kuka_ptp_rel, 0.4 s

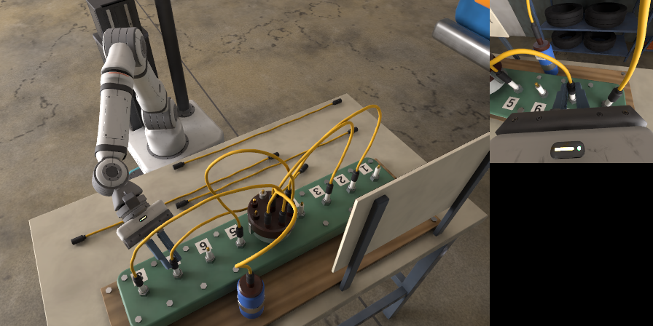R joints 32 18 92 66 38 -84, 691 -248 128, 85 12 -51, 15 -99 1, 15. Torso joints 196. Base. Camera 1095 -310 867, -55 36 -76, 57 82 -3

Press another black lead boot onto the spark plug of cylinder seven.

PTP_REL {A1 1.14, A2 -1.62, A3 1.60, A4 -0.98, A5 1.19, A6 0.36}
GRIP(24.6)
